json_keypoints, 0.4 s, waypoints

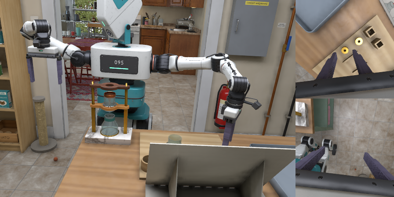R 280 -340 232, 0 0 -100, 0 -100 0, 128. L 474 529 78, -1 0 -100, 89 -46 0, 52. Base. Camera 1418 216 608, -93 -4 -36, -6 100 5
{"right": {"points": [279.5, -340.4, 352.1, 279.6, -266.5, 232.1, 279.5, -414.5, 232.2]}, "left": {"points": [474.8, 529.2, 197.7, 505.9, 512.3, 77.6, 442.1, 545.0, 77.8]}, "base": [0.0, 0.0, 0.000]}

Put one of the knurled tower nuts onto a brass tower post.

{"right": {"points": [279.5, -340.5, 352.1, 279.5, -266.5, 232.1, 279.4, -414.5, 232.2]}, "left": {"points": [474.8, 529.0, 149.2, 506.8, 512.8, 29.2, 442.8, 545.1, 29.2]}, "base": [-0.1, 0.0, 0.000]}
